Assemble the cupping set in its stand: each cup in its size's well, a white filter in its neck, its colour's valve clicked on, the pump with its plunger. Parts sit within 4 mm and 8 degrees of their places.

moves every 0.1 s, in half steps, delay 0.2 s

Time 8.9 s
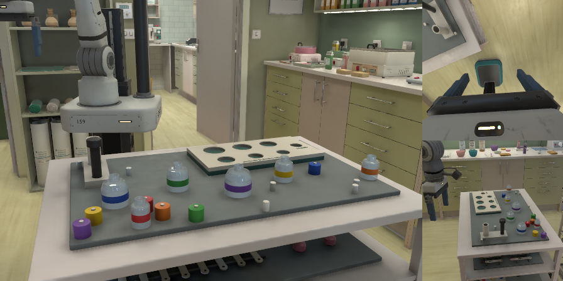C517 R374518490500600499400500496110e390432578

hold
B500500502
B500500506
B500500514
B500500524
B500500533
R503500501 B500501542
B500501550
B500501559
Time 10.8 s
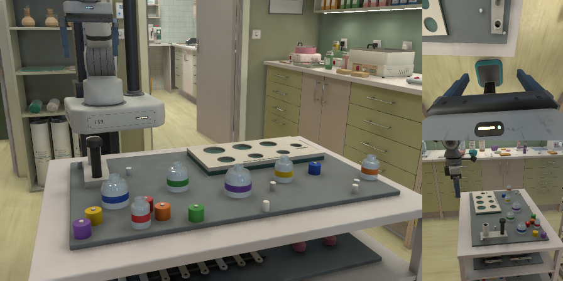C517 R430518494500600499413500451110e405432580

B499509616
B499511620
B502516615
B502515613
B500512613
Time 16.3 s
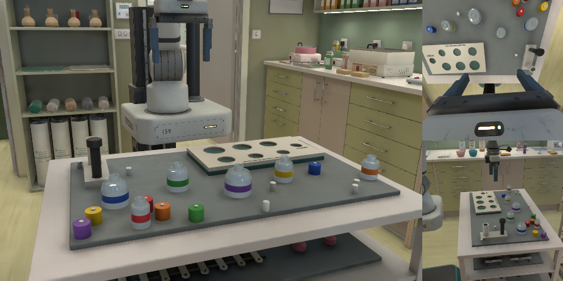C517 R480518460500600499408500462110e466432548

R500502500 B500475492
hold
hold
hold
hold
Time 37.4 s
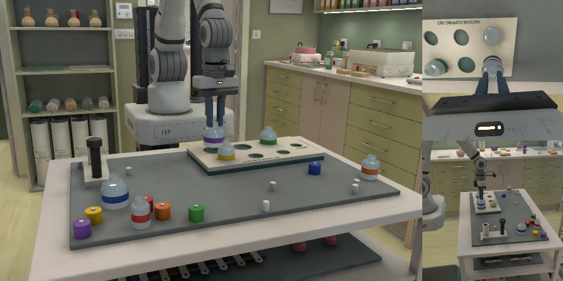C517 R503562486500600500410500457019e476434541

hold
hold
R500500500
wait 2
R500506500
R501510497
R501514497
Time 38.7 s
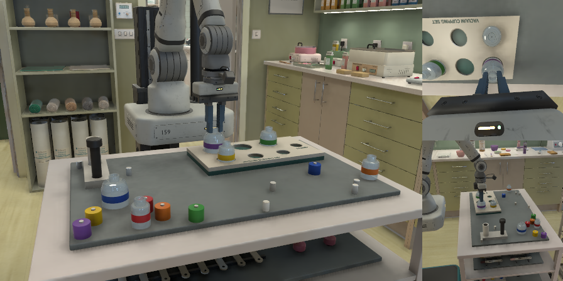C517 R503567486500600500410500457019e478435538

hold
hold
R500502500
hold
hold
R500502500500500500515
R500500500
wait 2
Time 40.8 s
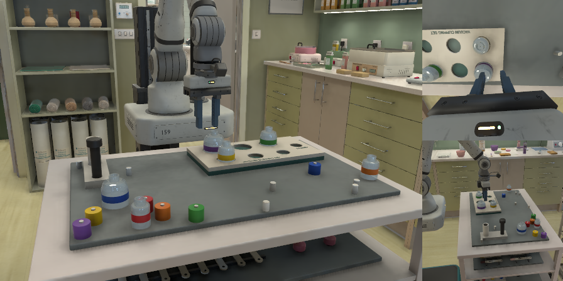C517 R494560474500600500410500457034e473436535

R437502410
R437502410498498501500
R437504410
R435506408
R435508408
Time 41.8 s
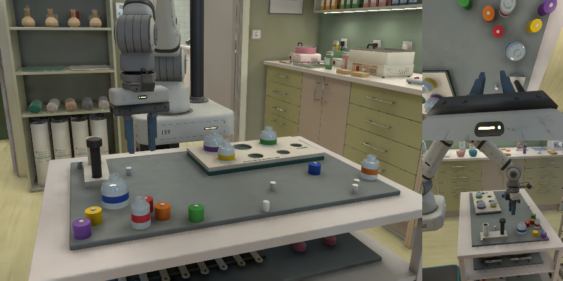C517 R461562426500600500410500456034e462454502

R475524466
R488520482
R496514493
R499508498
hold
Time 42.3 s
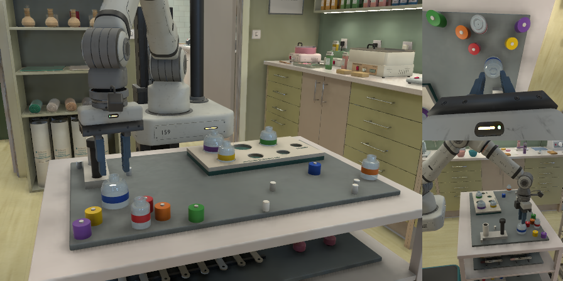C517 R453568415500600500410500456034e459462494

hold
hold
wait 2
R499504498
R501508497
R501510497
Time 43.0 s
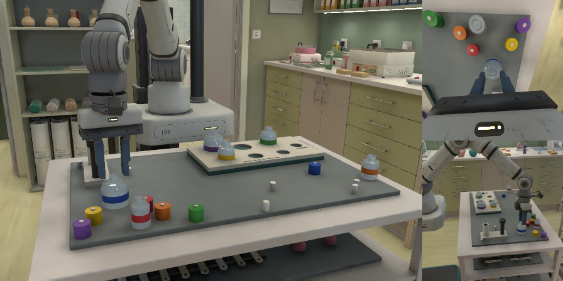C517 R453569415500600500410499456034e459462494

R500508500500500500482
R500506500
hold
hold
hold
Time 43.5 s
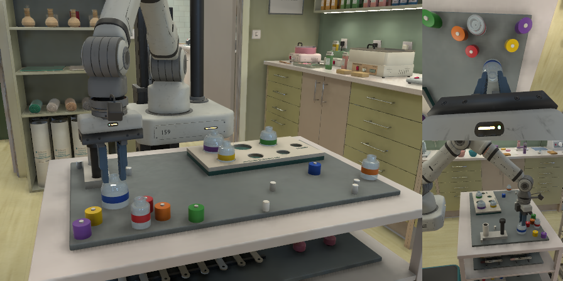C517 R453571414500600500410499456019e459463493

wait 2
R502486503
R505472508
R521454525
R537446543
R554448560
R565458574
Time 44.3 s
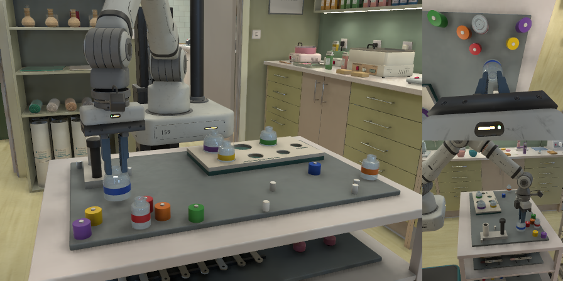C517 R456564418500600499410499456019e461457499

R570468581
R571474583
R572478582
R574482583
R575482585
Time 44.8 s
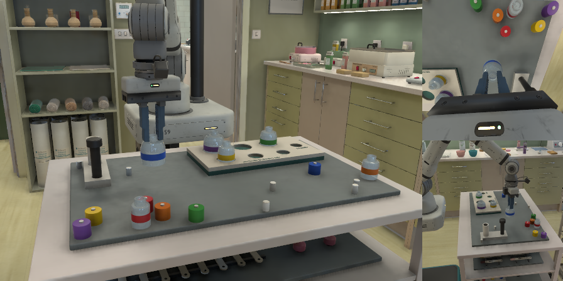C517 R473555438499600499410499456019e468444517

R574482583
R574484583
R574484583
R574486583
R574488583
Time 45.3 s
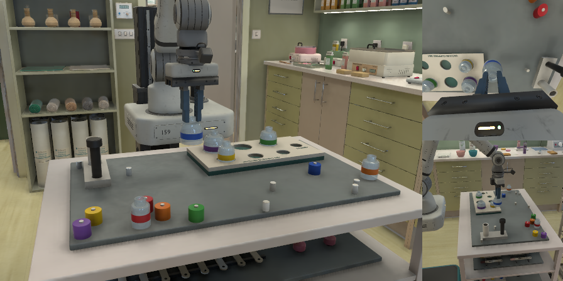C517 R493551460499600499410499456019e474436534

R574494583
R572502582
R571518580
R567534573
R551548555
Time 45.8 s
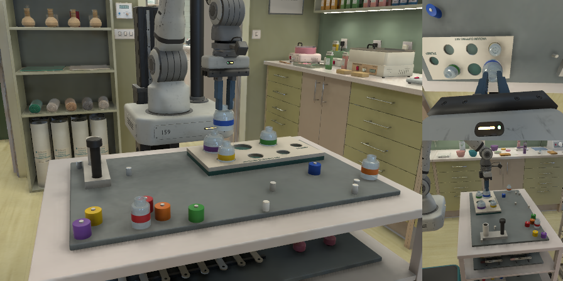C517 R512549482500600499410499456019e477433546

R533554536
R516546518
R507532507
R501518502
R500508500
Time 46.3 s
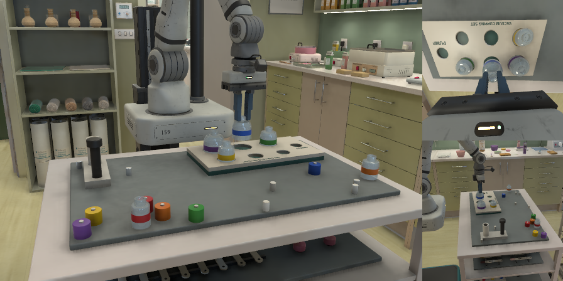C517 R522561493500600500410500456019e483435543

hold
R500500500
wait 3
R500506500
R499512498
R499514498
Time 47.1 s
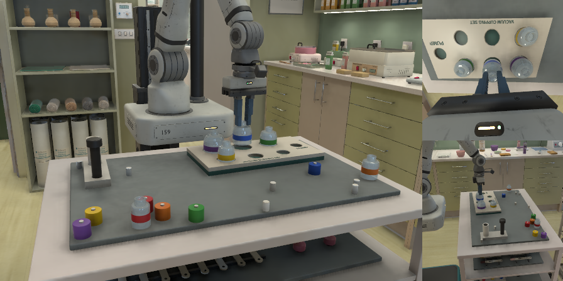C517 R522563493500600500410500456019e484435542

R500514500
R500514500
R500514500
R500510500
R500508500
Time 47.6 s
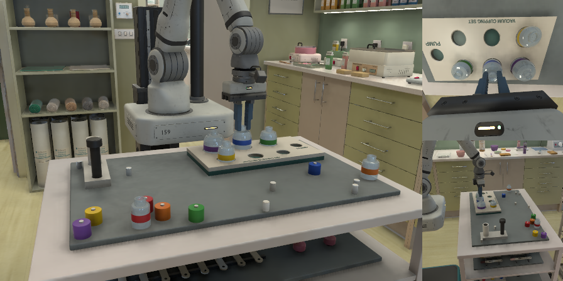C517 R522567493500600500410500456019e486437539

hold
hold
R498500501500500500515
hold
hold
hold
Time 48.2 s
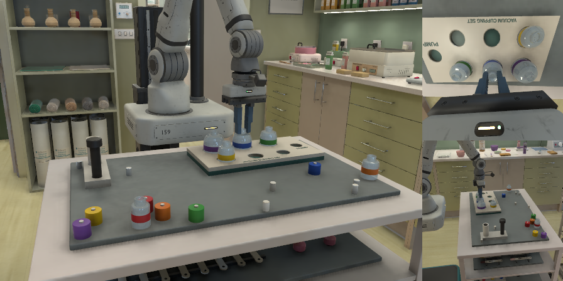C517 R522568493500600500410500456019e486437539

hold
R500500500
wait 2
R502486499
R505474497
R526466485
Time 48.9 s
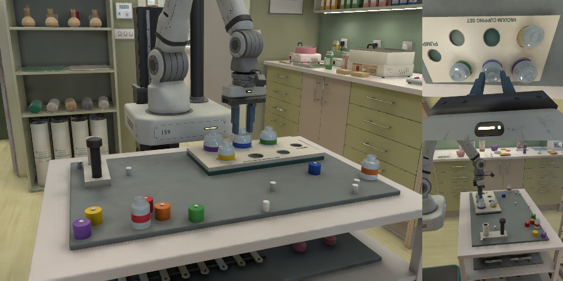C517 R522568493500600500410500456034e486437539

R551466472
R575476458
R589486449500502500500
R594494446
R593500444
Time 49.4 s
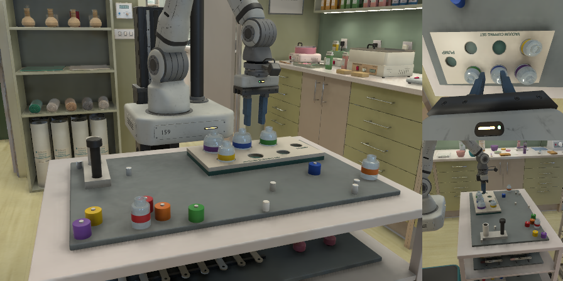C517 R534561487500600500410500456034e491439536

R594504446
R594504446499502498500
R594506446
R594506446
R594510446500502500500
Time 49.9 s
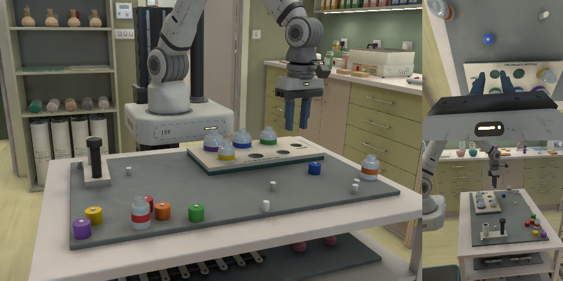C517 R559561472500600500409500458034e507450525

R594512446
R592516447
R589518449
R573522457499502498500
R556526468
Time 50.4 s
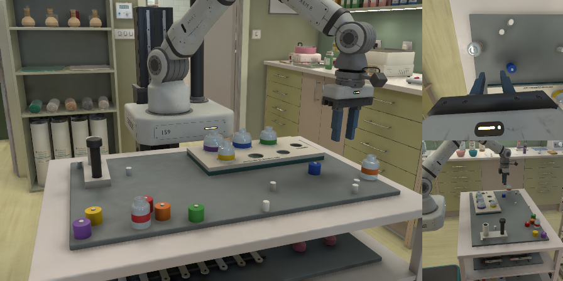C517 R584564458499600500409500459034e523470514

R535524480
R520520490
R507512496
R502506499
hold
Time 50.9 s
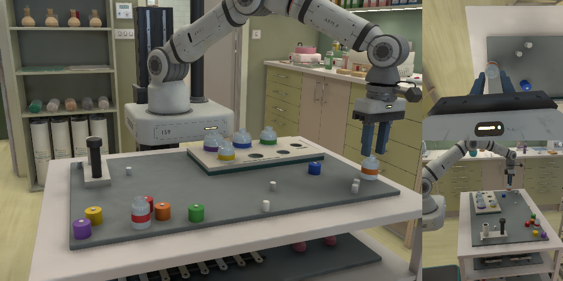C517 R595570452500600500409500459034e529481510

hold
hold
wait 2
R498504501
R498508504
R498510504
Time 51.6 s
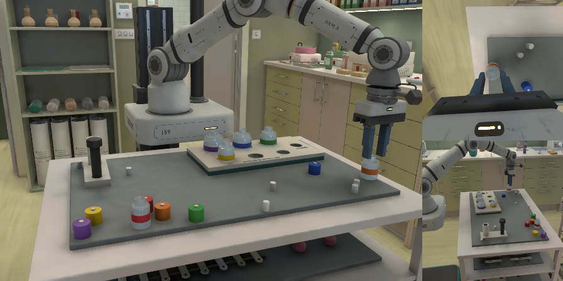C517 R595571452500600500409500459034e529481510

R498508504500500500482
R499506503
hold
R500502500
hold
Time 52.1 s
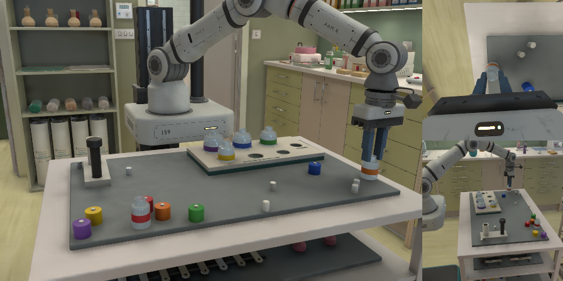C517 R595572453500600500409500459019e529481510

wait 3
R494488502
R486474504
R461460513
R433460525
R409464533
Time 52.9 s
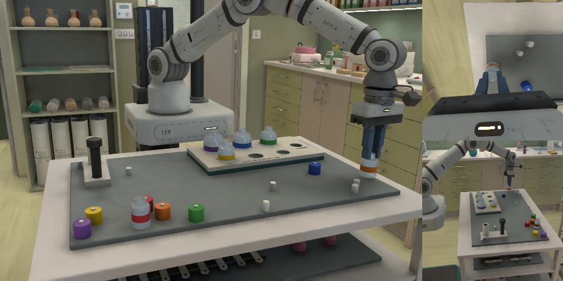C517 R593569453500600500409500459019e526476512

R397470536
R393478537
R391482538
R391486538
R391488538
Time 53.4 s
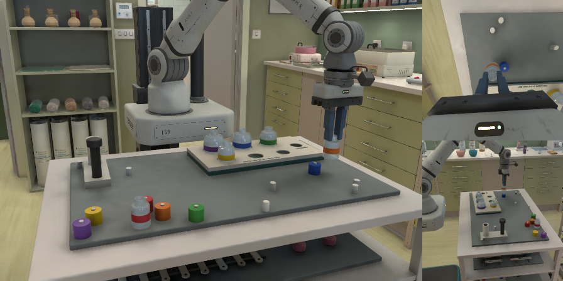C517 R567562462501600500409500459019e509454520

R391494538
R394498538
R408506534
R425514525
R450520516
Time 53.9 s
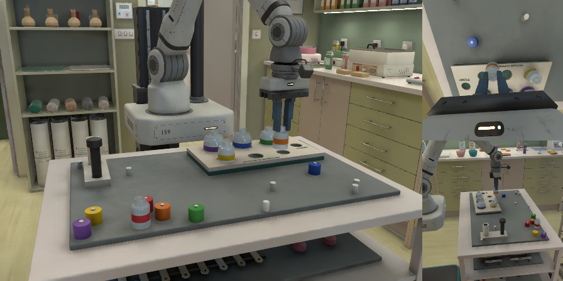C517 R539560472501600500409500459019e493442529

R473520510
R489514505
R498508501
hold
R500502500
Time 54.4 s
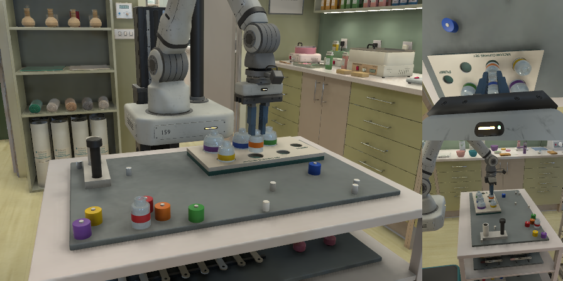C517 R529564475500600500409500459019e491441529

R500500500
hold
hold
hold
R500504500
R500510500
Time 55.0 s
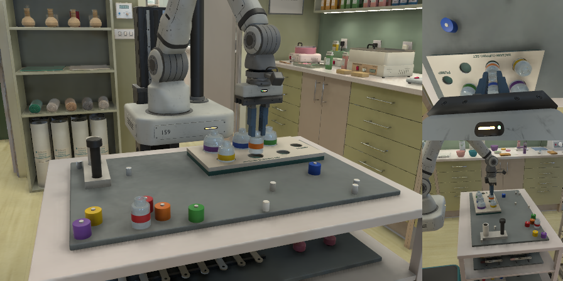C517 R530565475500600500409500459019e491442529

R500514500
R498514501
R498514501
R500512500
R500510500
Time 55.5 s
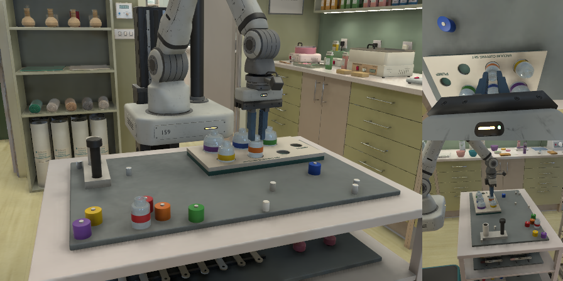C517 R529568475500600500409500459019e492443527

R500508500
hold
R500502500
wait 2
R500502500500500500515
R500500500
hold
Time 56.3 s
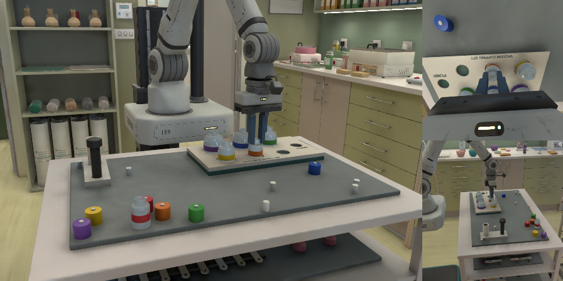C517 R529570475500600500409500459019e493443526

hold
hold
hold
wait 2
R500486500
R497472495
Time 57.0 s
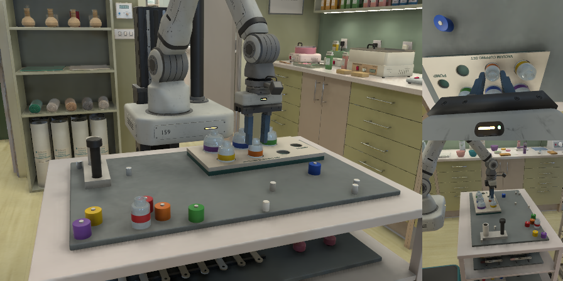C517 R529570475500600500409500459034e493443526

R480464473
R462464449500502500500
R445474426
R437484415
R434494410
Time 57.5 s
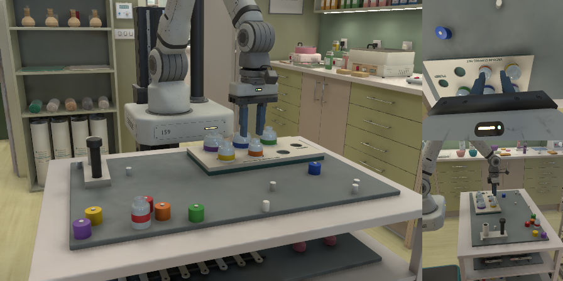C517 R522562465500600500408500460034e488442526

R432498411
R432500411500502500500
R432502411
R434504410
R432504411
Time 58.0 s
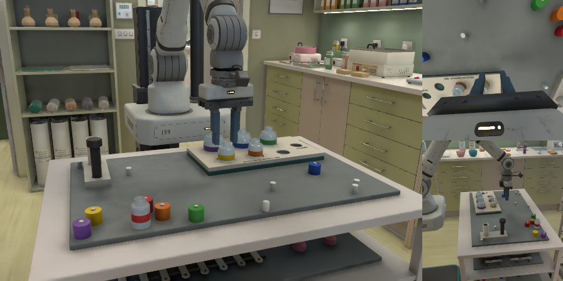C517 R504561441500600500408500461034e481448512

R432504411
R432506411500502500500
R434506410
R434508410
R433512412
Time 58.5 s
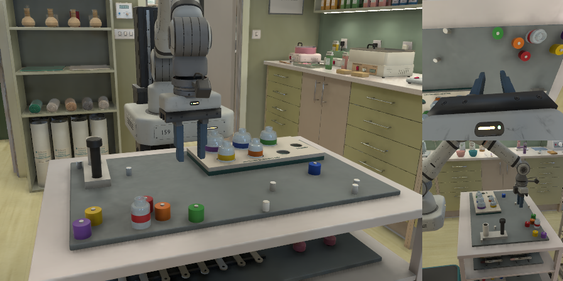C517 R487562417501600501408501462034e474459497

R435518416
R445522426498502501500
R457524442
R473524463
R487522480
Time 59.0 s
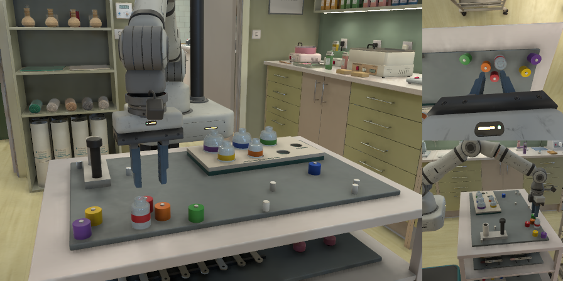C517 R471567396500600501407500462034e467476483

R495516492
hold
R498502501
hold
hold
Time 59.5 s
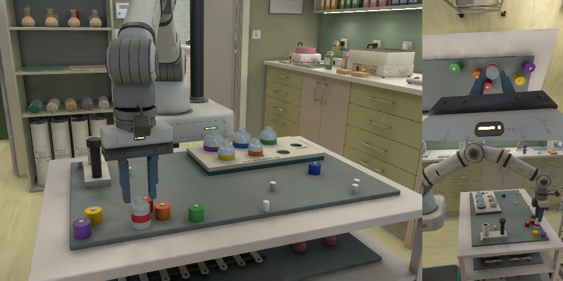C517 R469571393500600500407500462034e467480481

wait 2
R501504502
R501508502
R501510502
R500508500500500500482
R500506500
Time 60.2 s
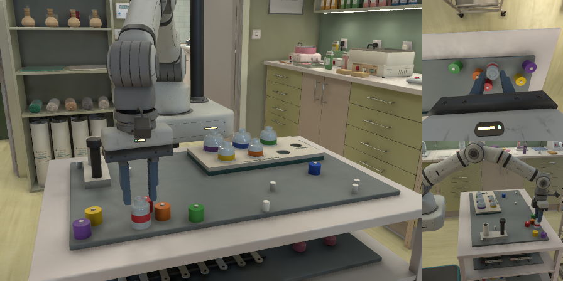C517 R469572394500600500407500462034e467480480

hold
hold
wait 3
R500486500
R502468503
R513446516
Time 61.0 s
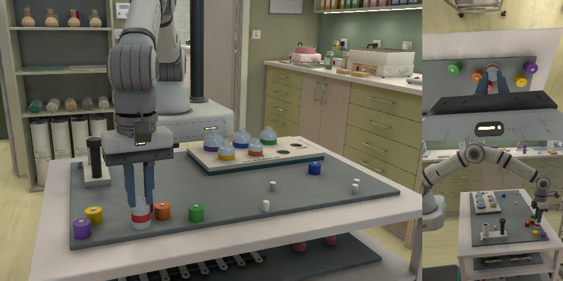C517 R469573394500600500407500462019e467481480

R527432530
R546436551
R563454571
R572474582
R576488584
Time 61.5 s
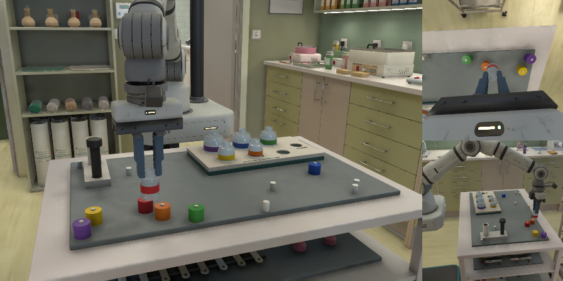C517 R477559402500600500407500463019e471466490

R576494584
R577496586
R576496587
R575496585
R576496584
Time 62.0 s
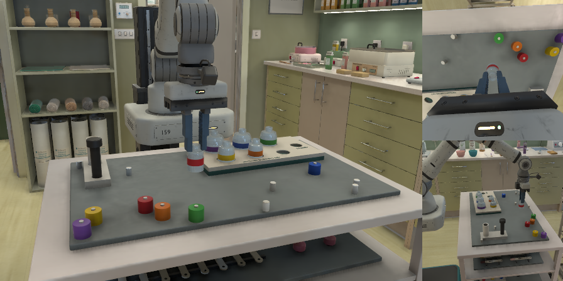C517 R497556424500600500407500462019e479453506

R576496584
R576496584
R575494585
R576494584
R576496584
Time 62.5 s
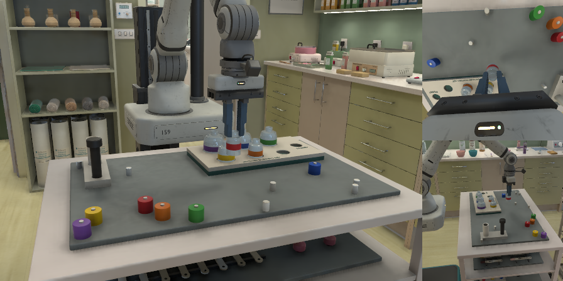C517 R517555447500600500407500463019e486445519

R576498584
R576498584
R575504585
R571514580
R559530564
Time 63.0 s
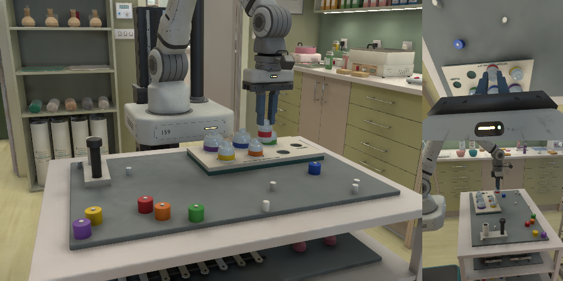C517 R537555469500600500407500463019e493442530

R541542545
R521540525
R508530512500500500500
R502518503
R503508501
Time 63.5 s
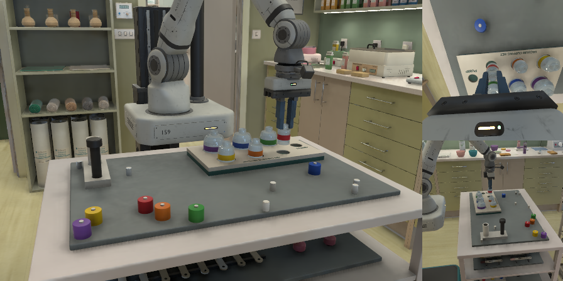C517 R549563482500600500407500463019e500444532

hold
R500500500
hold
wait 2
R498504501
R498510501
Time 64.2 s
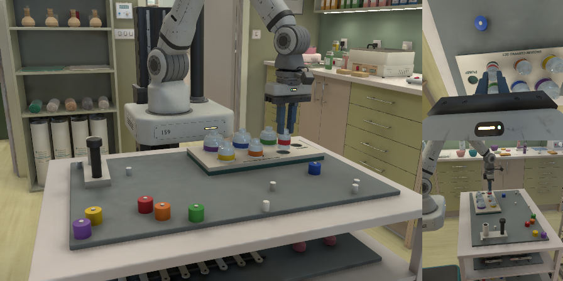C517 R549565483500600500407500463019e500444531

R498514501
R498514501
R500514500
R500514500
R500512500
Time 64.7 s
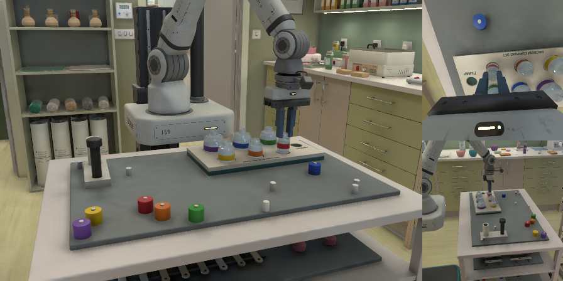C517 R549569483500600500407500463019e502445530

R498508501
hold
hold
R500502500
R500504500
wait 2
R500502500500500500515
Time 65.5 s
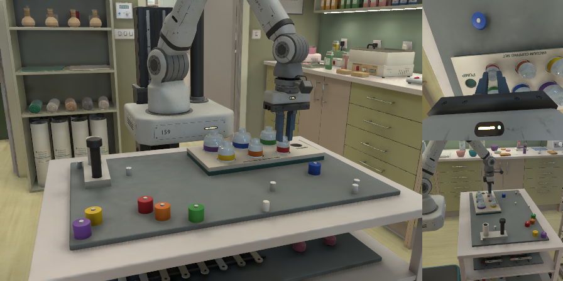C517 R549570483500600500407500462019e502446529

R500500500
hold
hold
hold
hold
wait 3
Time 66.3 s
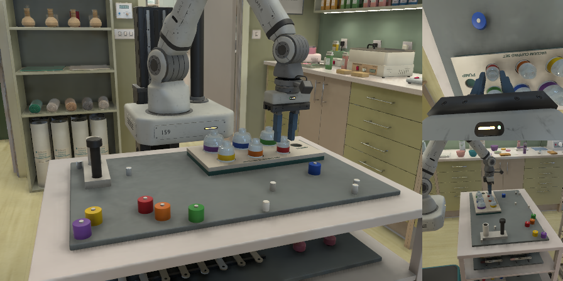C517 R549570483500600500407500463034e502446529

R500486500
R498472494500500500492
R491468468
R483474437
R475492414
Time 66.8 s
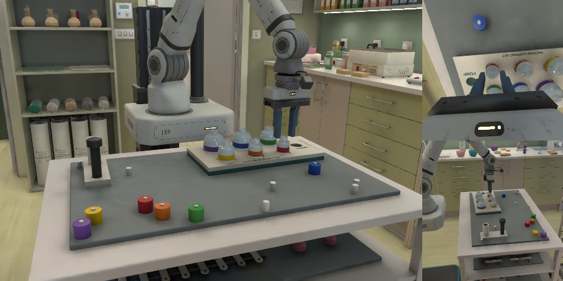C517 R548566480500600500407500463026e500445529

R470508400
R469522394
R469528394
R470530395
R470532400
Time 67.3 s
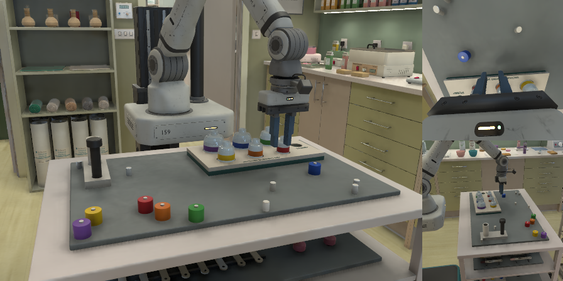C517 R541568454500600501407500462026e499453515

R474532412
R478530430500498500500
R487524454
R492520474
R498512489
